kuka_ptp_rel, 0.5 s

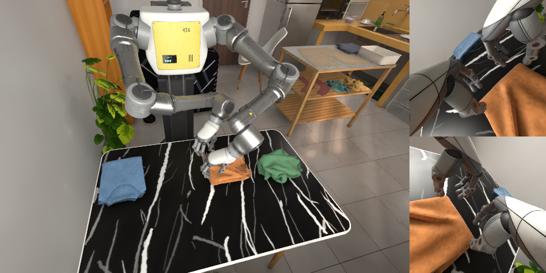R joints 71 9 -91 101 58 -116 167, 500 66 803, 0 0 -100, 51 -86 0, 34, tips 14 26 134, 25 76 135, 6 76 136, -11 77 132. L joints 63 42 -72 90 103 -54 -52, 619 72 803, 0 -1 -100, 17 99 -1, 34, tips 14 -26 134, 25 -76 135, 7 -76 135, -11 -77 131. Torso joints 717. Base. Camera 1094 -113 1461, -71 20 -67, 23 97 4

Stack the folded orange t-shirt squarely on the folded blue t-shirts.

R: PTP_REL {A1 0.87, A2 -0.93, A3 -4.67, A4 -2.56, A5 0.58, A6 5.04, A7 1.25}
R: GRIP(34.3)
L: PTP_REL {A1 -1.51, A2 -1.77, A3 -1.09, A4 -2.49, A5 -1.31, A6 1.12, A7 -1.61}
L: GRIP(34.0)
SET_torso({t1 1.2})
